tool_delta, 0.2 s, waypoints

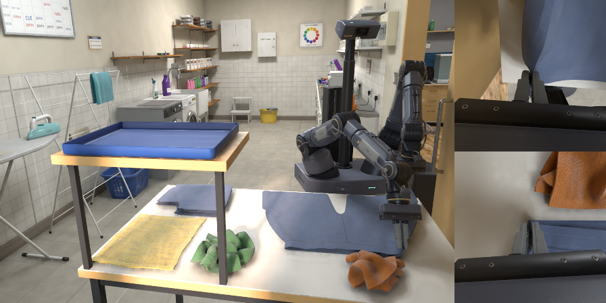R 510 577 978, -7 87 -50, -99 0 13, 6. L 711 551 1376, 0 100 0, -98 0 22, 4. Base. Camera 1415, -1 27 96, 100 3 0

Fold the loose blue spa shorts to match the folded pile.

R505504491500500500495 L500512478500500500496 B500500500
